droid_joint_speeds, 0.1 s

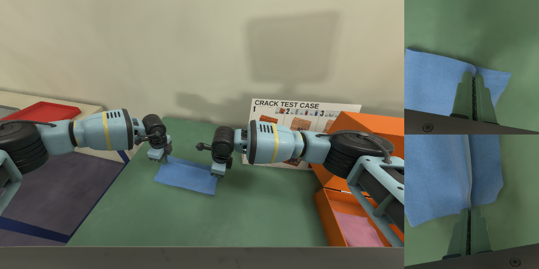R joints 94 23 -96 99 76 -80 1, 444 -64 31, 1 2 -100, 97 -24 1, 2. L joints 102 32 -105 90 -94 73 -46, 508 173 30, 0 1 -100, 97 -25 -1, 2. Torso joints 475. Base. Head 0 44. Camera 148 0 550, 72 0 -70, 0 -100 0

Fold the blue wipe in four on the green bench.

[-0.03, 0.00, -0.01, -0.07, -0.01, 0.03, -0.06, 1.00, -0.03, -0.05, 0.00, -0.10, 0.00, -0.02, -0.04, 1.00, 0.000, 0.000, 0.000, 0.00, 0.00, 0.00]
